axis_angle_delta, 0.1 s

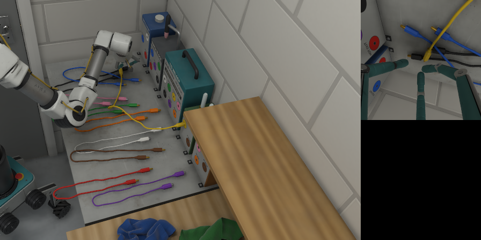R 655 -236 114, 44 33 -84, -59 80 1, 22, tips 0 -35 199, 7 5 199, -7 4 200. Base. Camera -438 -1157 1372, 59 30 -75, 58 -81 13

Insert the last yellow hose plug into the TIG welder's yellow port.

position: 1.3 4.4 -3.3; rotation: 0.01 -0.07 1.00 9.5; gripper: 2.2; thumb: 0.0 0.1 0.0; index: 0.0 0.0 0.0; middle: 0.0 0.0 0.0
base: 0.0 0.0 0.0
